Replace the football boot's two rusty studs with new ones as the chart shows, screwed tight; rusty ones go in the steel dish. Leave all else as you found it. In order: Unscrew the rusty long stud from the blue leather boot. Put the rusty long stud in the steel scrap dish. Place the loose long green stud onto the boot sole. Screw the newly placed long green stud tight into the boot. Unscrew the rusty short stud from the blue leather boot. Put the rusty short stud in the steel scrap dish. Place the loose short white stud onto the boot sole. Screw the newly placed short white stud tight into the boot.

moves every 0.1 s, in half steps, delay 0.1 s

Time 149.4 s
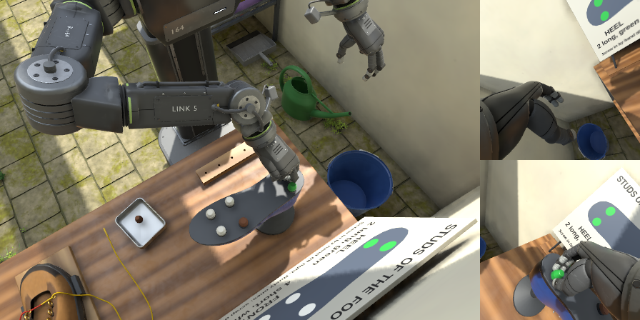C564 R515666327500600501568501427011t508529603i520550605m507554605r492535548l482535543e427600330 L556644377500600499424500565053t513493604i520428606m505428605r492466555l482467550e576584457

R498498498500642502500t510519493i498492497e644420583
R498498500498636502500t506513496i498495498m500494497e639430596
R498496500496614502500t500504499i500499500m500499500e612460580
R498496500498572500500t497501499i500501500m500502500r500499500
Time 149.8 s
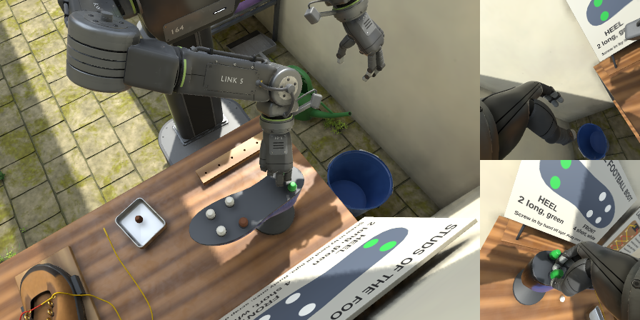C564 R515667326500600501492501400011t511527604i520551605m505551604r492536547l482535543e449588342 L556644377500600499424500565053t513493604i520428606m505428605r492466555l482467550e576584457

R498496498500496500500t498500499m500503500e507482515
R496498498500426500500t499499499i500502500m500503500e454482482
R494498501500382500500i500503500e409500450
R494498505500364500500m500501500
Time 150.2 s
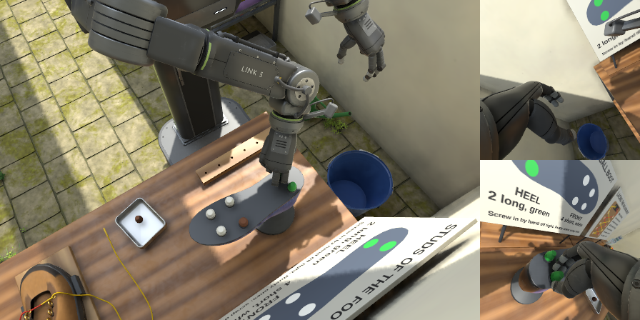C564 R516666326500600500472500404016t508524604i520552605m505554604r492535547l482535543e454584346 L556644377500600499424500565053t513493604i520428606m505428605r492466555l482467550e576584456

R496498504502360500500i500501500e378534435
R498500504502358500500m500499500
R498500502500360498500
R498498504502364498500t501499501m500501501r500500501l500500501
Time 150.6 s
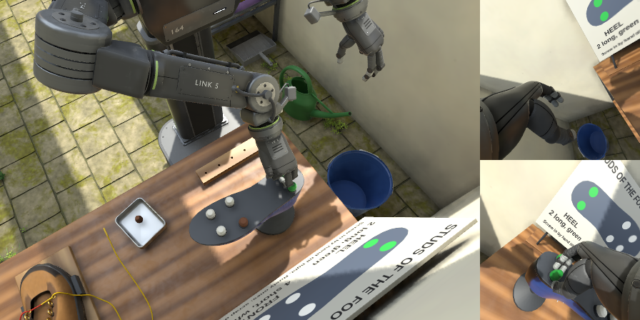C564 R515667326499600501548501412018t508524603i520554605m506555604r492535547l482535543e435588337 L556644377500600499424500565053t513493604i520428606m505428605r492466555l482467550e576584457

R502500504500372498500m501505502
R506500501500382496500m501505502r500500501e451592464
R504498502502382496500r500500501e462640459
R498498498502374498500t501500500r500500502l500500501
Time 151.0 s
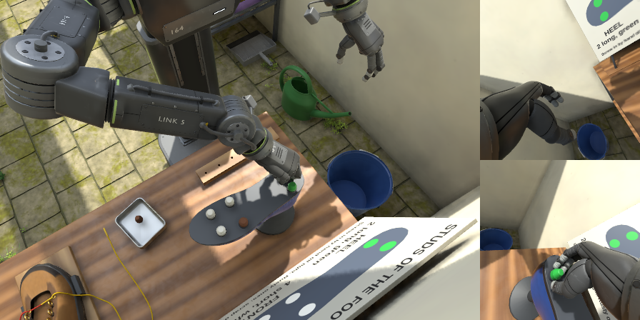C564 R515666326498600500596502471018t509524604i521555605m505553604r492535548l482535544e423595331 L555644376500600499424500565053t513493604i520428606m505428605r492466555l482467550e576584457

R494498497504366498500t504500501i500497501m500496500r500499507l501498506
R496498500506360495500t504507499i499498500m499496499r500499506
R498498504506396495500t504517495i498493498m499492497r500500502l500499503
R499498506506462495500t504526490i498487495m499489495r500500498l500500498
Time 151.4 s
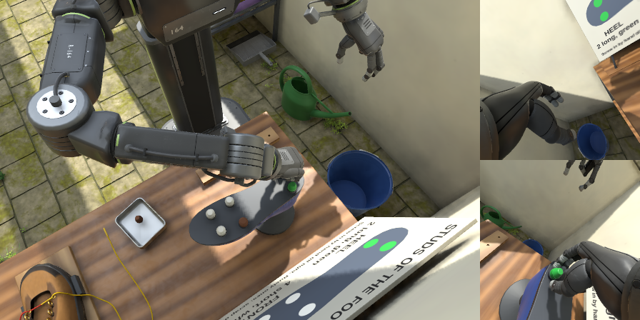C564 R515666325497600498590503543019t511523604i521555606m506554606r492534552l482533547e426616328 L555644376500600499424500565053t513493604i520428606m505428605r492466555l482467550e576584457

R498498504502534498500t503524489i498487495m500489495e474490498
R496496504500590500500t503525489i498486495m500489495r500500498
R496498504500618500500r500500498l501501498
R498498504500624498500m499487494r500500498
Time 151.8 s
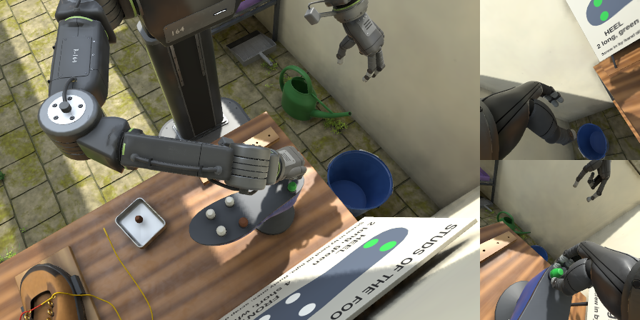C564 R515667325499600500582501558011t512529603i520553605m505551604r492534552l482533547e425617328 L556644376500600499424500565053t513493604i520428606m505428605r492466555l482467550e576585457

R498496502500622496500t508524489r500500498l500501498
R498498504502620496500e507432511
R498496504500620496500t509521491i498489496m500490495r500500498l500500498
R500496502500626496500t509520491i498490496m500490495r500501498l500501499
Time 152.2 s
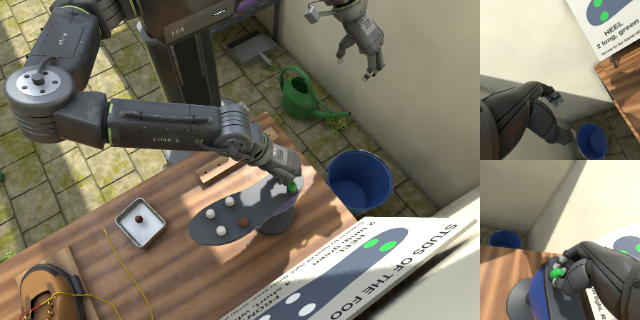C564 R515667326498600500598502481009t509529603i520552605m504551605r492534549l482534544e420604329 L556644377500600499424500565053t513493604i520428606m505428605r492466555l482467550e576585457

R500498502498634498500t509519493i498491497m500490495l500501499e574480513
R502498502498640498500t508518493m500492496e601472525
R502500500500642498500t508516494r499501499e623444547
R502498502498642500500i498491497m500493497e637424572
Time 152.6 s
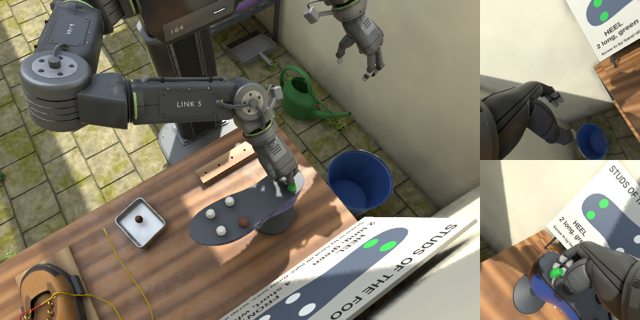C564 R515667326500600501558501418010t510529603i520552605m504551605r492535548l482535543e430599331 L555644377500600499424500565053t513493604i520428606m505428605r492466555l482467550e576584457

R500498500498640502500t507515495i498493498m500494497e645424593
R500496500496624502500t502506498i499497499m500498499e625448589
R500496500496596500500t499500500i500501500m500501500r501499500e590478566
R500496498498526500500t500499500m500502500
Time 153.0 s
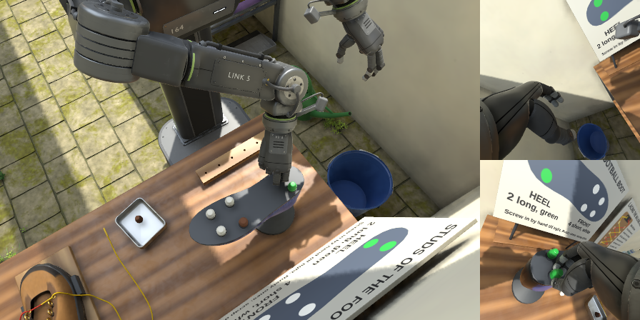C564 R515667326500600501481501402011t510528604i520552605m505550604r491536547l482535543e452587344 L556644377500600499424500565053t513493604i520428606m505428605r492466555l482467550e576584457

R498496498500450500500t502499500i500502500m500503500
R496498500502394502500t503499500i500503500m500503500e422494457
R496498504502368500500t503500500i500502500e389524430
R496498504500360500500
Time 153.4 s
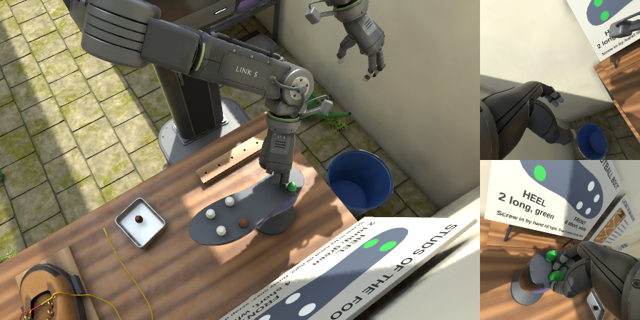C564 R515666326500600500491500400018t509524604i520554605m504553604r492535547l482535543e451584345 L556644377500600499424500565053t513493604i520428606m505428605r492466555l482467550e576584457

R496498502500360498500t501501499
R496500502500360498500
R496500502502362498500e415524474
R500500502502368498500t499500500
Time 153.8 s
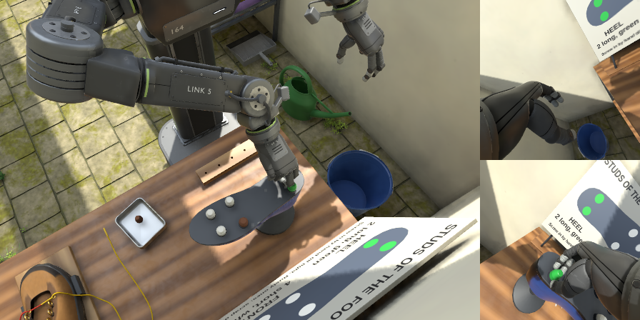C564 R515667326499600500566501425017t511524603i520555605m504552604r492535547l482535543e432589335 L555644376500600499424500565053t513493604i520428606m505428605r492466555l482467550e576584457

R506498499500378496500e449570471
R508498501500384496500i500497500m501504502e458618462
R502498500500378496500i500498500m501504502e479648464
R496498498502368498500t503498501i500498500m501499501r499499508l500498507
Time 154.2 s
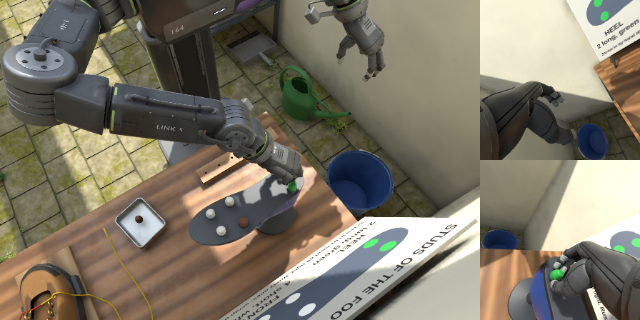C564 R515667326498600500598502481018t510524603i520555605m504554604r492535547l482535543e422599330 L556644376500600499424500565053t513493604i520428606m505428605r492466555l482467550e576584457

R494498499504362498500t503502501m500499500
R496498504506370495500t503511498i499495499m500494498r499500505l500499505
R499498506506410495500t503522492i498489496m500490495r500501499l500500499
Rt503526489i498485495m500488494l501500498
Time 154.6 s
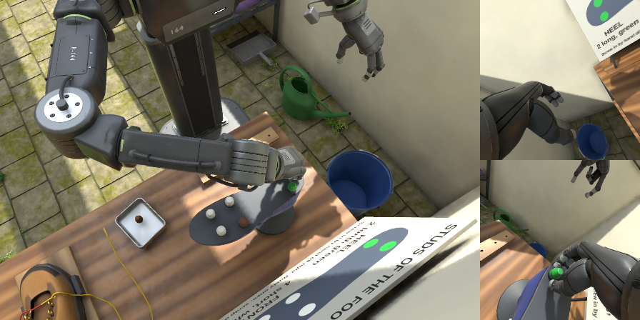C564 R515666325498600498584503554019t512524604i520555606m505554605r491534554l482533549e427618328 L555644376500600499424500565053t513493604i520428606m505428605r492466555l482467550e576584457

R498498504502484498500r500500498l501501498
Rt502524489i498486495m499489495r500500498l501501498
Rr500500498
Rr500500498l500500498
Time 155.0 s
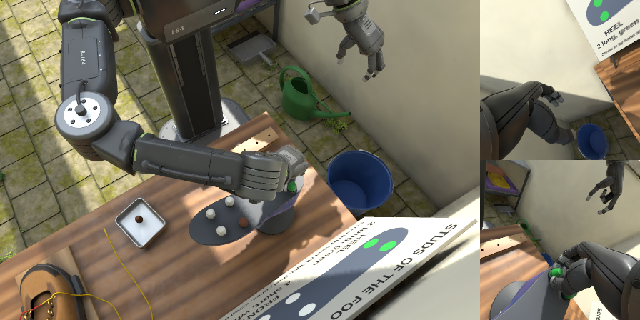C564 R515667325500600500565500576011t513529603i521552605m505552604r492534552l482534547e432620328 L556644376500600499424500565053t513493604i520428606m505428605r492466555l482467550e576584457

R498498504500514502500t503524489m500489495r500500498l500500498
R498498504500538502500e474486496
R498498502500572500500r500501498l500500498
R498498502500604500500t504523490i498488496e435456494
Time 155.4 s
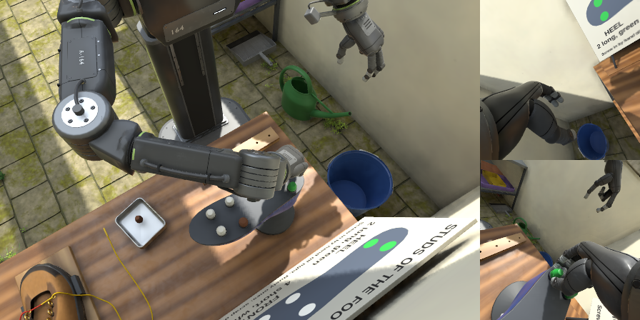C564 R515667326500600500571500571011t512529603i520552605m505551604r492534549l482534545e430620328 L556644376500600499424500565053t513493604i520428606m505428605r492466555l482467550e576584457

R498498502500612498500t503511496i499494498m500495498
R498498502502598498500t502500500i499500500m500499500r500499501l500500501
R500496504502568496500t503498500i499502500m500500499e482450506
R501494508502536498500i499502500m500502500
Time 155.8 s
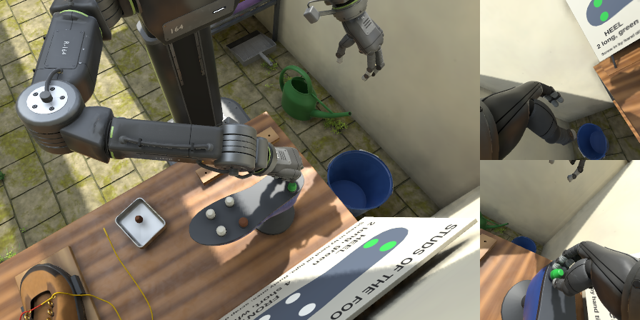C564 R515667326499600500598501519011t508529603i521552605m505552604r492535548l482534543e420611328 L555643377500600499424500565053t513493604i520428606m505428605r492466555l482467550e576584457

Rt503498500i500502500m500503500
R499496508500504500500t502498500i500503500m500504500
Rt502498500m500502500
R500498502
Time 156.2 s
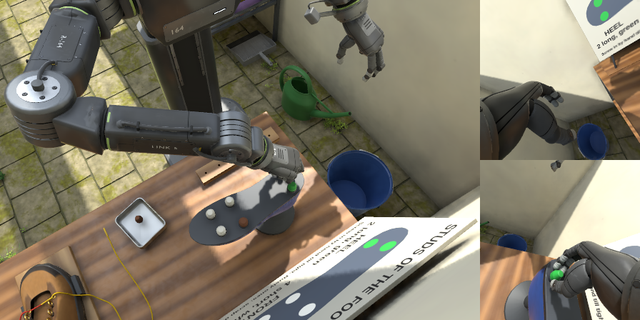C564 R515666326500600500600500503017t511525603i520554605m505554604r492534549l482534544e419607328 L556644376500600499424500565053t513493604i520428606m505428605r492466555l482467550e576584457

hold
hold
hold
Rt500500501i500498500m500499501r500500506l501499506
Rt500506501i500496500m500497501
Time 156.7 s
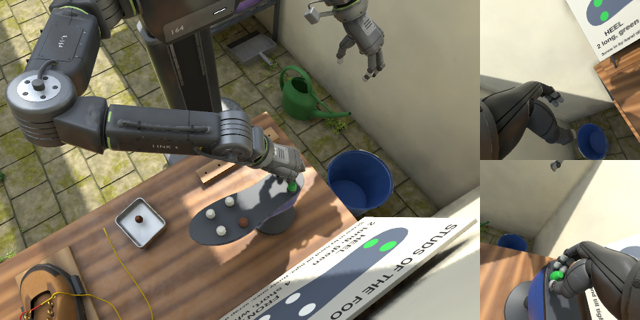C564 R516666326500600500600500503020t512523603i520556605m505555604r492534549l482534544e419607328 L556644377500600499424500565053t513493604i520428606m505428605r492466555l482467550e576584457

Rt500508501
Rt500502500i500496500m500496500
Rt500498499i500496500m500495500
Ri500496500m501500500
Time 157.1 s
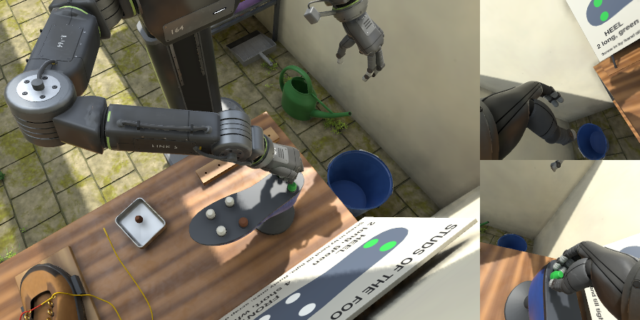C564 R515666326500600500600500503015t512525605i520552605m505553605r492534555l482533550e419607328 L555644377500600499424500565053t513493604i520428606m505428605r492466555l482467550e576584457

R500500502500504500500t501508499i499499500m500498499
R498500502500516500500t502520495i499495498m500493496r500500498l500500498
R498498502500530500500t503529489i498491495m499488494
R500498502500542500500t502524491i499491496m499490495r500500497
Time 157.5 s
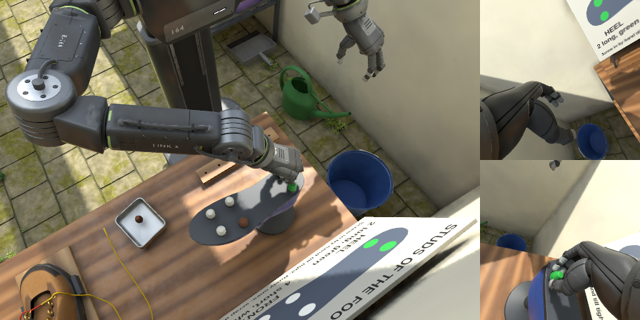C564 R516666326500600500600500502014t512524605i520550605m505552605r492534555l482533550e419606328 L556644377500600499424500565053t513493604i520428606m505428605r492466555l482467550e576584457

R500498502500546500500t502521492i498493497l501500498
R502498500500548500500t503523491i498492498m500488495r500500498
R502498500498548498500t505526489i498492497m500487494r500500498l501500498e519472508
R502498500498548498500t506529487i498490496m500485493r500500498l500500498
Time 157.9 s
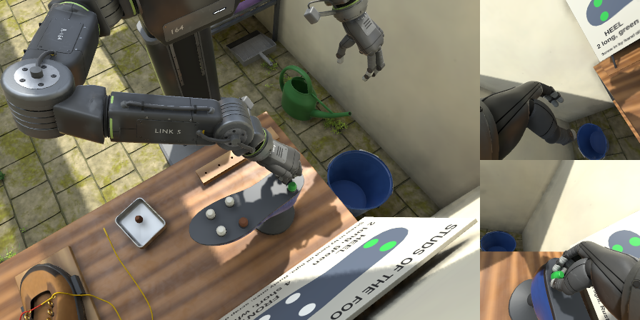C564 R515666327500600501597500475011t510527604i519548604m504552605r492534552l483533547e421602329 L556644377500600499424500565053t513493604i520428606m505428605r492466555l482467550e576584457

R500498498498548500500t507529487r500500498l500500498
R500498498500550500500r500500498l500500498
R500498498500550500500t510529487r500500498
R500498496500550500500
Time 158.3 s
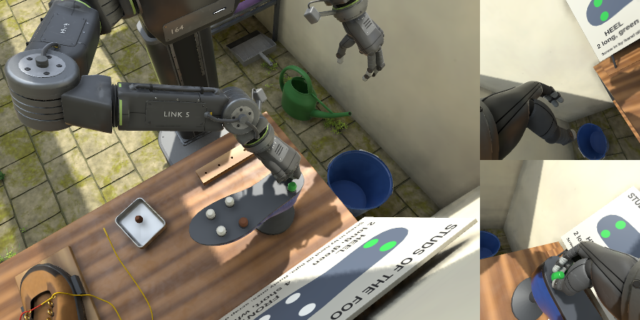C564 R516666327500600500588500452010t508527604i519547604m506552605r492534550l483533545e424599330 L556644377500600499424500565053t513493604i520428606m505428605r492466555l482467550e576584457

R500498496500548500500
R500498496500548500500
R500498496498550500500t513529486i499493497m498484492r500501499l500501499e537490509
R500498496498550500500
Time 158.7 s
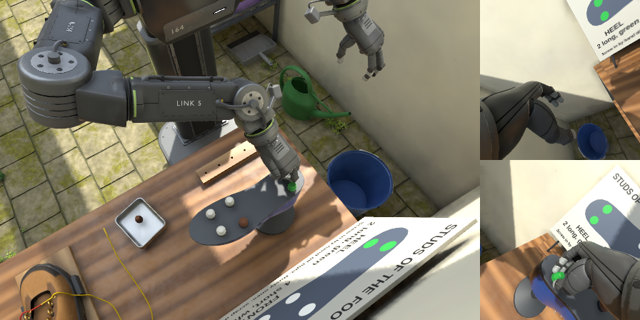C564 R516666327500600501568500427009t506527604i519546604m506552605r492534549l483533544e428598331 L556644377500600499424500565053t513493604i520428606m505428605r492466555l482467550e576584457

R497498494498550500500t516529486i499494497m499486493
R497498494500550500500t516529486m502485492r499501499l500501499
R500498496500550500500e544484518
R502498498500550500500e553464529
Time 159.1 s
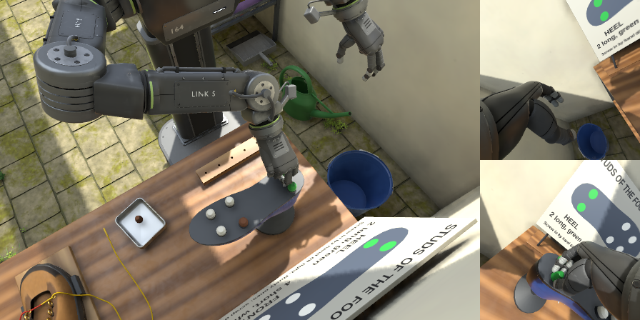C564 R516666326500600500545500411008t506528603i520547604m504551605r492535548l482534543e434597333 L555644377500600499424500565053t513493604i520428606m505428605r492466555l482467550e576584457

R502498498500550500500t517529486i498492497m500486493r500501500e555458535
R500498496500548500500
R500498496500548500500t519529486e547484526
R500498496500550502500e549482530
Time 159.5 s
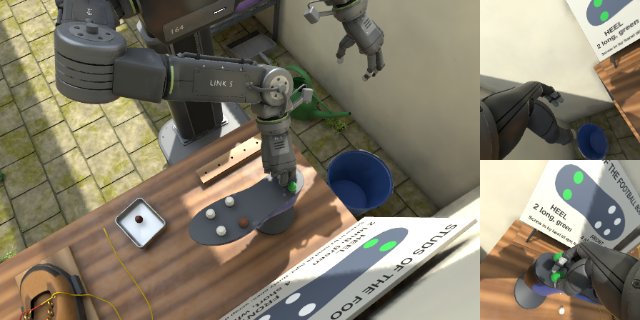C564 R516666326501600500518500402007t504529603i520546603m503551605r492536547l482535543e443591337 L556644377500600499424500565053t513493604i520428606m505428605r492466555l482467550e576584457

R497498494498550502500e554472539
R494498497500550502500t504524488i498494497m501482491e552474539
R494496505500546500500t496514493i498490496m501488495
R497494508500534500500t494505498i499493498m500495498r500500501l500500501
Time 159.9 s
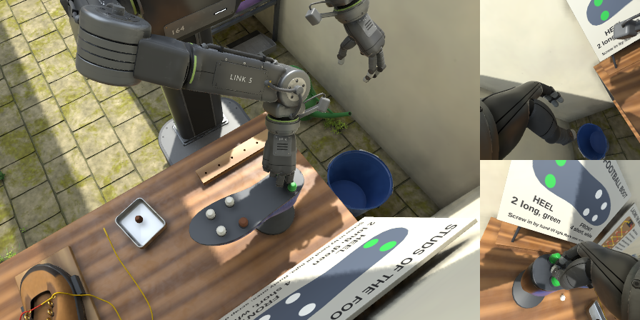C564 R517667324500600500490500401000t522543599i520548604m504546603r492536547l482535543e451588343 L556644376500600500424500565053t513493604i520428606m505428605r492466555l482467550e576584457

Rt492490503i500502500m499504500r500497503l501499504 L496498504500500500500
Rt493479505i500508500m500510500r500498507l501498505
Rt493478505i500508500m501510500l500499505 L496498502
Rt492475505m501508501
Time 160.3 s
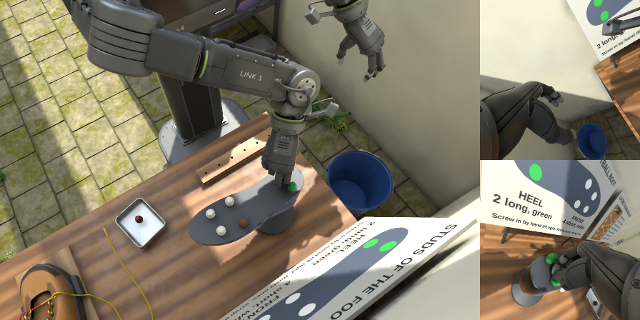C564 R517666325500600500475500403000t519542599i519550605m505550604r492534549l482534545e454587345 L556644376500600499424500565053t513493604i520428606m505428605r492466555l482467550e576584457

Rt491478504m500503501r500500502l500500502
Rr500500502
Rt499500500m500499500
Rt502505499l500500501
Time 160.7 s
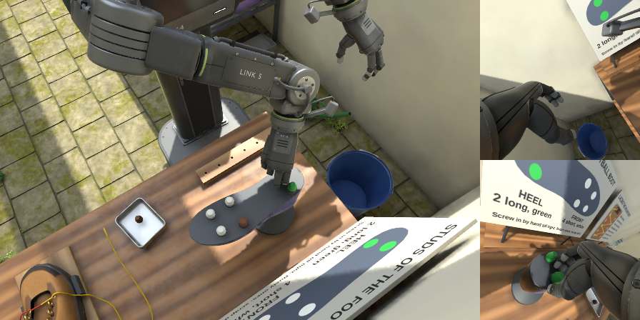C564 R516666326500600500475500403029t511517605i520557605m505559605r492534555l482533549e454587345 L556644377500600499424500565053t513493604i520428606m505428605r492466555l482467550e576584457

Rt502506499
Rt502504500
hold
hold
hold
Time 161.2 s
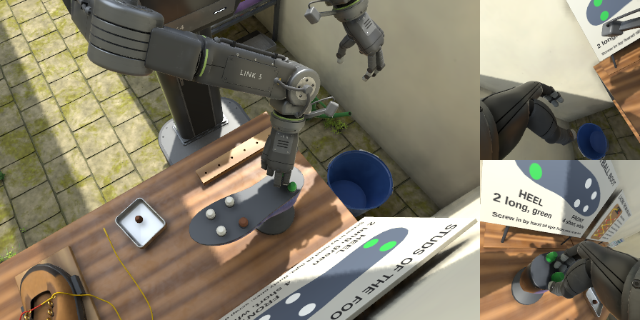C564 R516666325500600500475500403024t513521604i520558605m506558605r492534556l482533550e454587345 L556644377500600500424500565053t513493604i520428606m505428605r492466555l482467550e576584457

hold
R496490500e503492506
R496480500e501480512
R496466500e500468520
R494456499e496468518
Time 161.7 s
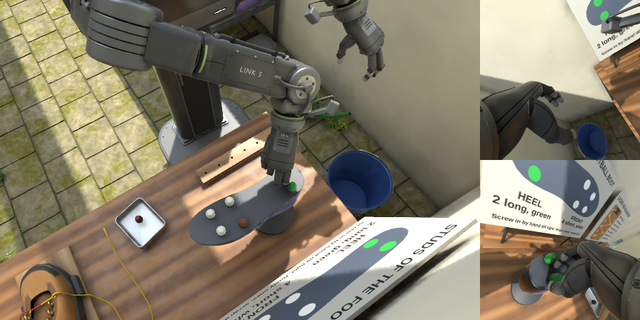C564 R516665325500600500475500403024t513521605i520558605m506558605r492534556l482533550e454586346 L556644377500600500424500565053t513493604i520428606m505428605r492466555l482467550e576584457

R483454486500508500500
R469460467500516500500
R448472440500526500500
R432482420500532500500
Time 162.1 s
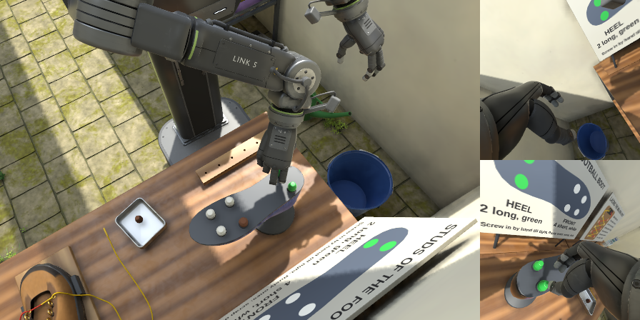C564 R513657322500600500470500405024t513521605i520558605m506558605r492534556l482533550e452581348 L556644377500600499424500565053t513493604i520428606m505428605r492466555l482467550e576584457

R421494407500538500500
R417502405500540500500e465514473
R424514415498538500500e476520476
R437524429498532500500e486524479
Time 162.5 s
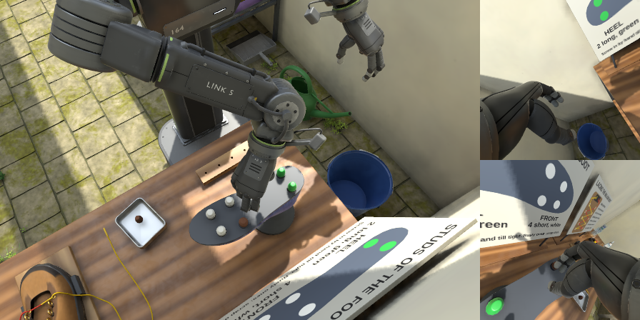C564 R501656306500600501450501414024t513521605i520558605m506558605r492534556l482533550e445582343 L556644377500600500424500565053t513493604i520428606m505428605r492466555l482467550e576584457

R460534455498520500500e496528482
R478540478e505526488
R491536495
R496530500
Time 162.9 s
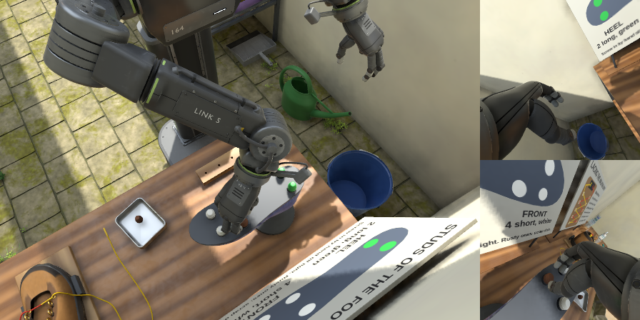C564 R494662299500600500440500420024t513521605i520558605m506558605r492534556l482533550e442586340 L556644377500600500424500565053t513493604i520428606m505428605r492466555l482467550e576584457

R498522502
R498514502
R498508502
hold
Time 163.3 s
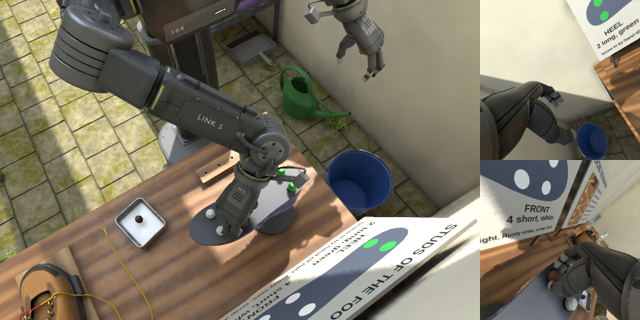C564 R494666299500600500440500420024t513521605i520558605m506558605r492534556l482533550e443588339 L556644377500600500424500565053t513493604i520428606m505428605r492466555l482467550e576584457

hold
R498500500500502500500
hold
hold
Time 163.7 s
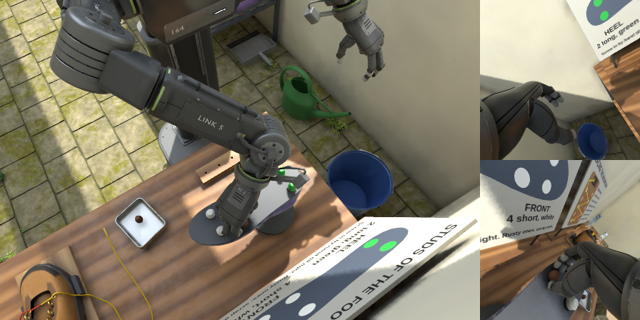C564 R494666299500600500440500420024t513521605i520558605m506558605r492534556l482533550e443588339 L556644377500600500424500565053t513493604i520428606m505428605r492466555l482467550e576584457

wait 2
Rt500503500i500499500m500498500
Rt500505500i500493500m500492500
Ri500490500m500490500
Rt500499500i500496500m500495500
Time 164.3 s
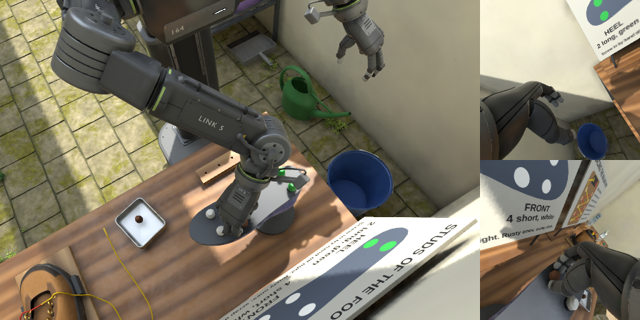C564 R494666299500600500439500421018t513523605i520554605m506554605r492534556l482533550e444588339 L556644377500600500424500565053t513493604i520428606m505428605r492466555l482467550e576584457

Rt500499500i500496500m500496500
Rt501512497i499496499m499497498r500500499l500500499
Rt502523492i498491496m499491495r500500497l500500498
Rt503531487i498487494m499488493l501500498
R496498502500496500500l501500498
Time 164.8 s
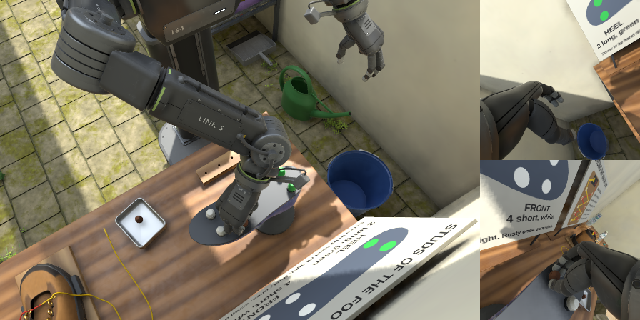C564 R494666299500600500439500421013t513524605i520550605m505548605r492534555l482533550e444588339 L556644377500600500424500565053t513493604i520428606m505428605r492466555l482467550e576584457

R496498500500484500500i498487495r500500498l501501498
R496498500500468500500m499488494r500500498
R496498500500458500500r500500498l500500498
R496498498500452500500
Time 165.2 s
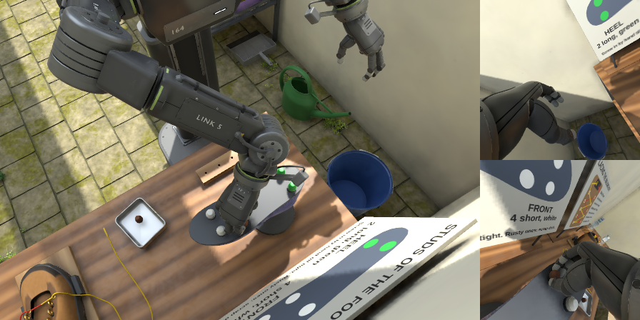C564 R494667299500600500444500417011t514526604i520550605m505548604r492534552l483534547e442588339 L556644377500600500424500565053t513493604i520428606m505428605r492466555l482467550e576584457

R496498498500452500500t501528488i498485494r500500498l500500498e467486495
R498498498500452500500i498484493m501495497r500500498e459496490
R498498498500452500500i497484493m501497499r500500498l500501498e448512481
R498498496500450498500t500527487m501500500r500501498e439528473
